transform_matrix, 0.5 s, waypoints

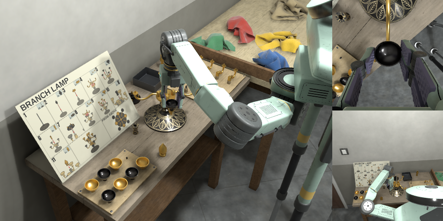R 613 20 169, 1 -2 -100, -92 -40 0, 42. Base. Camera 405 1016 981, 17 -75 -64, -97 -24 2
matrix: 0.401 -0.916 0.010 0.613 -0.916 -0.401 -0.018 0.020 0.021 -0.002 -1.000 0.169; gripper: 0.042
base: 0.000 0.000 0.000

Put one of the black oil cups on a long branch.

matrix: 0.401 -0.916 0.019 0.612 -0.916 -0.401 -0.017 0.020 0.023 -0.011 -1.000 0.168; gripper: 0.055
